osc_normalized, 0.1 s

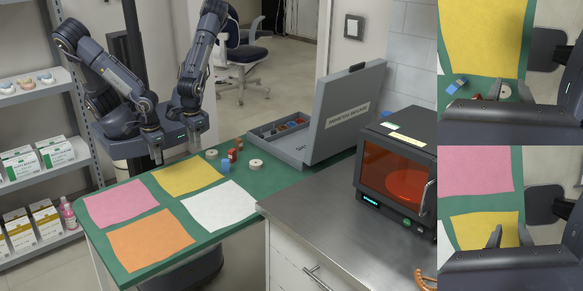R 350 -130 68, -1 0 -100, -100 0 1, 35. L 349 35 77, 0 0 -100, -100 0 0, 35. Base. Camera 1568 -577 804, -76 44 -48, 54 84 -6

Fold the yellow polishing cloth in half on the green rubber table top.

[0.001, -0.002, -0.027, 0.000, 0.000, 0.000, 0.37, 0.000, 0.004, -0.035, 0.000, 0.000, 0.000, 0.36, 0.000, 0.000, 0.000]
